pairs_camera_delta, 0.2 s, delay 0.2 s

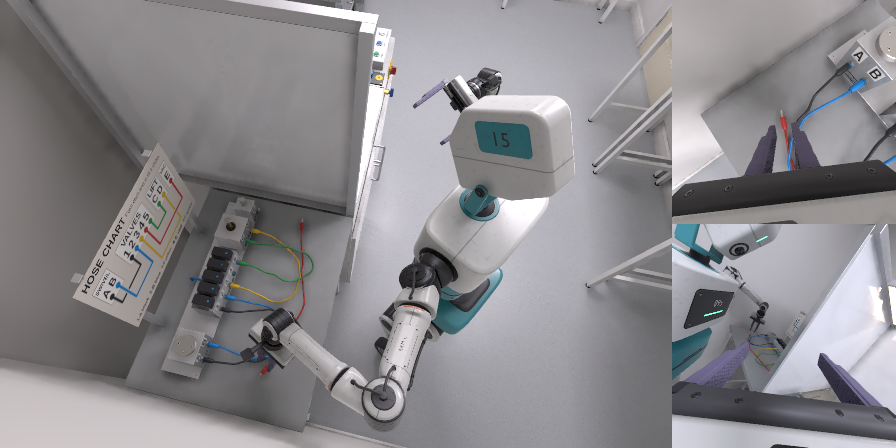R 290 -309 1154, -77 60 -23, -60 -80 -4, 128. L -203 402 1103, -25 63 74, -75 -60 25, 28. Base. Camera 1243, 1 -45 -89

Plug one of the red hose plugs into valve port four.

L: position x=-8 y=+11 z=-4 rotation rx=+0.0 ry=-0.4 rz=-0.9 grip=-8 | base forward=+0 left=+0 turn_left=+0.0
